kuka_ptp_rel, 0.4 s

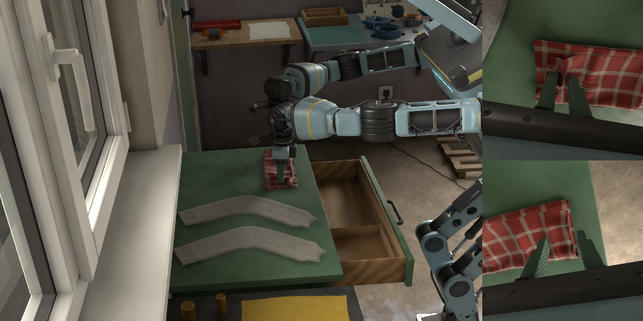R joints 102 26 -72 67 73 -90 43, 632 -196 134, 1 6 -100, -9 -99 -6, 42. L joints 114 -7 -101 37 93 -77 35, 643 -5 128, 4 0 -100, -16 -99 0, 18. Torso joints 371. Base. Camera 765 1548 1058, 0 -87 -49, -100 3 -6

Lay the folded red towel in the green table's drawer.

R: PTP_REL {A1 -0.89, A2 -0.40, A3 -0.34, A4 -0.69, A5 -0.85, A6 0.90, A7 0.00}
L: PTP_REL {A1 0.72, A2 4.38, A3 1.72, A4 4.59, A5 1.10, A6 -0.36, A7 2.59}
L: GRIP(42.2)
